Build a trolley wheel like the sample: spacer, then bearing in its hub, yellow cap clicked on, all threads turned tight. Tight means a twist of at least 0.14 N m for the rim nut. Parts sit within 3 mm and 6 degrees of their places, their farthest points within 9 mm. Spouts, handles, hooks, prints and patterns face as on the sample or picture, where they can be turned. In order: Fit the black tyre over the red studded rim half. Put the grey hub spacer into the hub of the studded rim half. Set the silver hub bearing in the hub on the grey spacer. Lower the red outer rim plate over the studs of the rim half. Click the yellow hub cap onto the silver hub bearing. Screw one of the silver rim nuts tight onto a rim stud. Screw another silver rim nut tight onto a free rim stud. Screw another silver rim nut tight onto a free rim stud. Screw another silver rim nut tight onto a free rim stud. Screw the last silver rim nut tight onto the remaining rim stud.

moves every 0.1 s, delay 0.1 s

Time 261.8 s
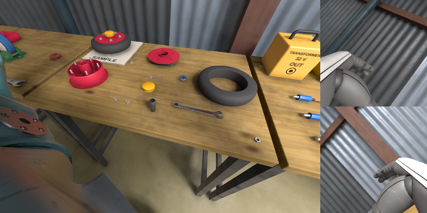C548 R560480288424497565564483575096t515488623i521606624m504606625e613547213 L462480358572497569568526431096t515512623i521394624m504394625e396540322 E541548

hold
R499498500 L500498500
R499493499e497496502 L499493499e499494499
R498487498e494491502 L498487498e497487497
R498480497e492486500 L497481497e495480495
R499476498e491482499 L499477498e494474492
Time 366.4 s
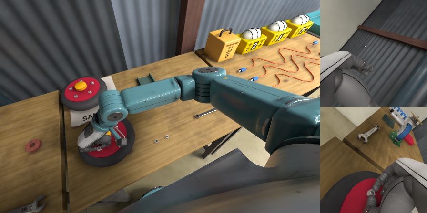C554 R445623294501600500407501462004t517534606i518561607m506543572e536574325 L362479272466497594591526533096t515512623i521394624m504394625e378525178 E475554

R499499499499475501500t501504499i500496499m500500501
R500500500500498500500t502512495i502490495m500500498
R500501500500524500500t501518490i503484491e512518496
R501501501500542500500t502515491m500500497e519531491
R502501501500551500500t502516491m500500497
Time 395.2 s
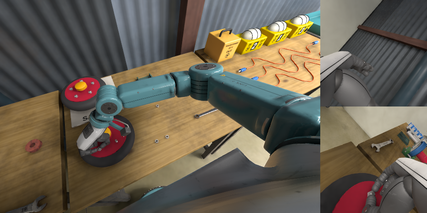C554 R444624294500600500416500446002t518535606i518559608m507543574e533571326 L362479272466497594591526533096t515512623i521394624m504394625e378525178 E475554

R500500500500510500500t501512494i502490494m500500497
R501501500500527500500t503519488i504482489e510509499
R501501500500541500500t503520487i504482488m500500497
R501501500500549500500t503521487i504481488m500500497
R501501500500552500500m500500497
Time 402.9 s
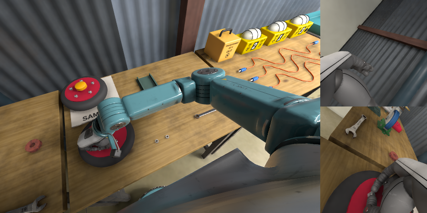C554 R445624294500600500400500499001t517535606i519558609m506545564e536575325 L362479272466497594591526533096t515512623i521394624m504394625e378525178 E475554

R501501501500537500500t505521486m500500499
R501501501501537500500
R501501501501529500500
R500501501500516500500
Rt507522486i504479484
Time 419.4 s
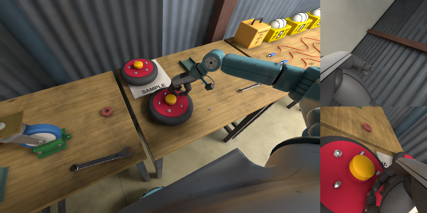C554 R522623358501600500405501530001t518535606i518559608m506544574e602565313 L362479272466497594591526533096t515512623i521394624m504394625e378525178 E475554

R501500498500547500500t503519488i505480487m500500497e502526484
R501500498501551500500m500500497
R501500499501554500500t502517490i504482489
R500500500501542501500t501508496i502491496m500500499
R500500500501521501500t500500499i500500499m500500502
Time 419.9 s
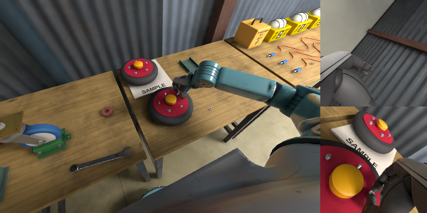C554 R522623358500600500461501592001t518536606i518559608m506544570e601576308 L362479272466497594591526533096t515512623i521394624m504394625e378525178 E475554

R500500500500491500500t500499499i500502499m500500502
R499501500499463499500t500498499i499503499
R499500501500451500500t500498500
R500499501500451501500i500502500
R500499501500453501500m500500501
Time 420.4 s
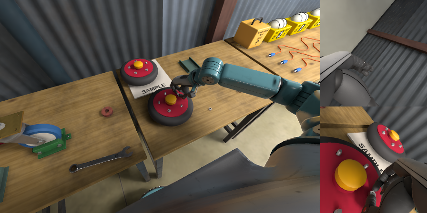C554 R522623358501600500428501570004t518534605i518561607m506544572e603573308 L362479272466497594591526533096t515512623i521394624m504394625e378525178 E475554

R499499501500454501500t500499500m500500502
R499500501500455501500t499500501i500499501m500500502
R498500500500466501500t499503501i500496501m500500502
R498499500500483501500i500495500
R500499500500508500500t500504498i500496498m499500500
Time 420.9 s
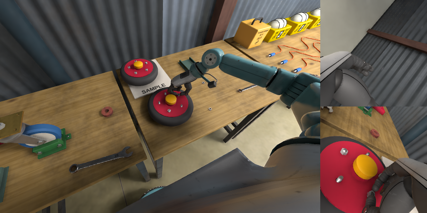C554 R522623358500600500400500507003t518534607i518560608m506543574e600570313 L362479272466497594591526533096t515512623i521394624m504394625e378525178 E475554

R501500500500531499500t501506497i501496497m500500498
R501501499500544499500t501507496i501495497m500500497e514503485
R500501498500547500500m500500497e506521481
R500501498500549500500i501494497m500500497e496531483
R500500499501553500500t501507496i501493496
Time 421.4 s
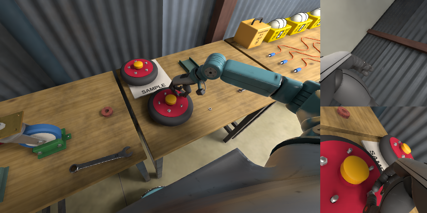C554 R522623358501600499422501562001t517536606i518559608m506544571e603573308 L362479272466497594591526533096t515512623i521394624m504394625e378525178 E475554

R500500499501553500500t501506497i501494497
R500500500501537501500t500502499i500498499m500500501
R500500500501513501500t500499500i500501500
R499500500500481500500t500499500i500502500
R499501500499457499500t500498500i500503500
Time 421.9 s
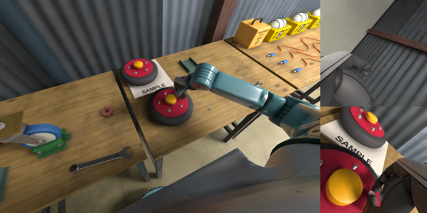C554 R522623358499600500467500594001t517535606i518559607m506544571e597585305 L362479272466497594591526533096t515512623i521394624m504394625e378525178 E475554

R500500501500448499500
R500499501500449501500m500500501
R499499501500451501500t501498500m500500502
R499499501500452501500m500500503
R499499500500459501500t500503500i500496500
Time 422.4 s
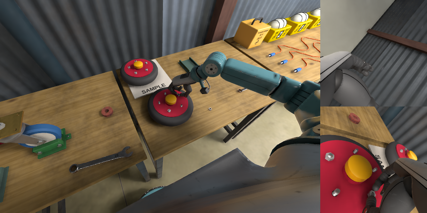C554 R522623358501600500406501535005t517533606i518562608m506544572e603573308 L362479272466497594591526533096t515512623i521394624m504394625e378525178 E475554

R499499500500475501500t500504499i500497499m500500501
R499500500500498500500t500501500i500499500m500500501
R501501500500525500500t500501500i500499500
R501501499500545500500t501508496i501491496m500500498e513511480
R500500499500554500500t502516491i503484491m500500497e502530475
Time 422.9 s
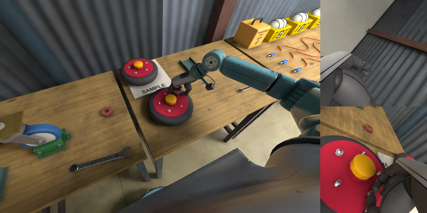C554 R522623358500600500404500529002t517535606i518560608m506543574e601573310 L362479272466497594591526533096t515512623i521394624m504394625e378525178 E475554

R501500499500557500500t503520487i504480487m500500497
R501500499500558500500m500500497e481535485
R500500499501551500500t501514492i502486492
R500500499501532500500t499503498i500497498m500500501
R499500500500506500500t499499500i499501500
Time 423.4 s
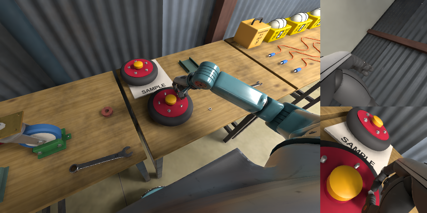C554 R522623358500600500466500594000t519535607i522558608m506543570e596589301 L362479272466497594591526533096t515512623i521394624m504394625e378525178 E475554

R499501500499476499500t500498500i496503500
R499501501500454499500t500497500i498503500
R500500501500446500500t500498500
R499499501500445501500t500499500i499502500
R499499501500446501500m500500501
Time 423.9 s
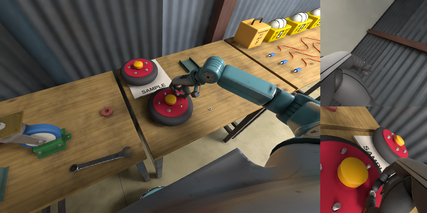C554 R522623358501600500421501561005t518533606i518561608m506543572e601582304 L362479272466497594591526533096t515512623i521394624m504394625e378525178 E475554

R499499501500450501500t500502500i500498500m500500503
R499499500499466501500t500502499i500498499m500500502
R499499500499486501500t500509496i501492496m500500499
R500500499500516500500t499503500i500497500m500500501
R500501499500540500500t500506497i501494497m500500499e512511481
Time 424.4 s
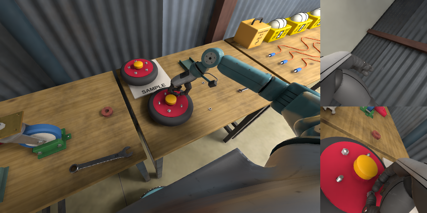C554 R522623358500600500400500509001t518535606i518559607m506543573e597578310 L362479272466497594591526533096t515512623i521394624m504394625e378525178 E475554

R501501499500553500500t502514492i503487493m500500497e506523475
R502501500500557500500t504520487i504481487
R501501499500558500500m500500497e484531483
R500500499501556500500t502517490i500483489m500500498
R501500500501539500500t501507497i500493497m500500501
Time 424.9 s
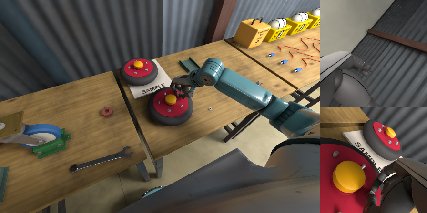C554 R522623358500600499448501585000t517536606i520559608m506543570e598587301 L362479272466497594591526533096t515512623i521394624m504394625e378525178 E475554

Rt501500500i502500500
R501501501500485500500t501498499i502501499
R500501501500459500500t501498500i502502500
R499500501500447500500t500498500i501502500
R499499501500445500500t500499500
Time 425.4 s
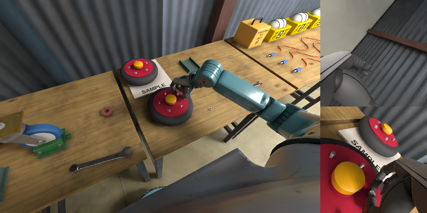C554 R522623358501600500438501578003t518534606i522560607m506543571e596589300 L362479272466497594591526533096t515512623i521394624m504394625e378525178 E475554

R499499501500445501500t500499500i499501500m500500501
R499499501500446501500t500499500i498501500m500500502
R499499500500461502500i498501500m500500503
R499499500500481501500t500499500i498501500
Ri498501500
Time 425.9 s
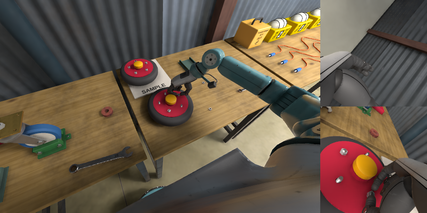C554 R522623358500600500400500508005t518533606i520562608m506543573e597580309 L362479272466497594591526533096t515512623i521394624m504394625e378525178 E475554

Rt500499500
hold
Rt500503500i500496500
Rt500504500i500495500
R501500500500506500500t500502500i500499500
R501501500500525500500t501506497i501495497m500500499e511502488
